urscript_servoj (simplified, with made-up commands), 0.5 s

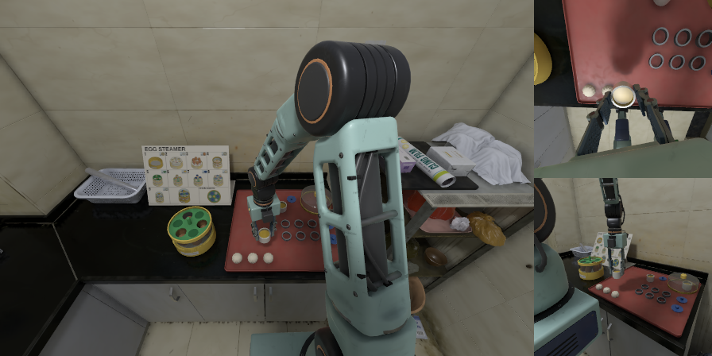R joints -10 29 11 120 -10 32 12, 418 133 133, 0 -1 -100, 29 -96 0, 46. Torso joints 383. Base. Camera 4 133 763, 75 -2 -66, -2 -100 0
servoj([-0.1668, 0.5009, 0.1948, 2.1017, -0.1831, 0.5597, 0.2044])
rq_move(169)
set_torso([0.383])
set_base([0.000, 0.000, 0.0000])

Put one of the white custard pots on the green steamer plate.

servoj([-0.3383, 0.5686, 0.2332, 1.8031, -0.1780, 0.8000, 0.3036])
rq_move(186)
